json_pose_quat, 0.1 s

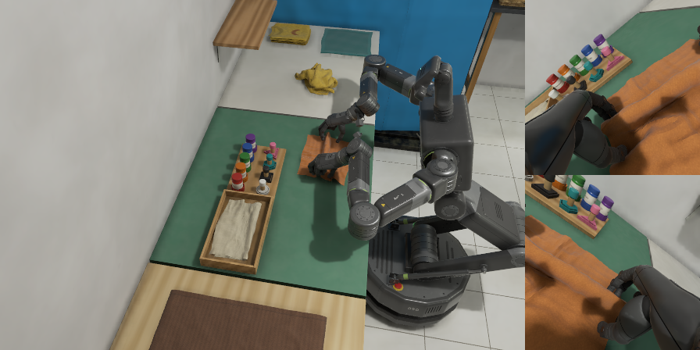R 471 -111 20, 14 7 -99, 99 -3 14, 48, tips 15 15 125, 24 77 126, 6 78 125, -10 40 66, -21 39 59. L 482 105 19, 12 -8 -99, -99 8 -13, 45, tips 15 -17 125, 23 -77 125, 7 -77 125, -10 -40 65, -21 -39 59. Base. Camera 429 1433 1327, 15 -69 -71, -98 -21 -1
{"right": {"position": [0.471, -0.111, 0.020], "rotation": [0.026, 0.714, 0.695, 0.074], "gripper": 0.048, "thumb": [0.015, 0.015, 0.125], "index": [0.024, 0.077, 0.126], "middle": [0.006, 0.078, 0.125], "ring": [-0.010, 0.040, 0.066], "little": [-0.021, 0.039, 0.059]}, "left": {"position": [0.482, 0.105, 0.019], "rotation": [0.017, -0.673, 0.736, -0.072], "gripper": 0.045, "thumb": [0.015, -0.017, 0.125], "index": [0.023, -0.077, 0.125], "middle": [0.007, -0.077, 0.125], "ring": [-0.010, -0.040, 0.065], "little": [-0.021, -0.039, 0.059]}, "base": [0.000, 0.000, 0.000]}

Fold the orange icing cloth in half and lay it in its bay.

{"right": {"position": [0.480, -0.112, 0.018], "rotation": [0.027, 0.715, 0.695, 0.074], "gripper": 0.036}, "left": {"position": [0.489, 0.104, 0.016], "rotation": [0.018, -0.673, 0.736, -0.072], "gripper": 0.044, "middle": [0.006, -0.077, 0.125], "ring": [-0.010, -0.040, 0.066]}}
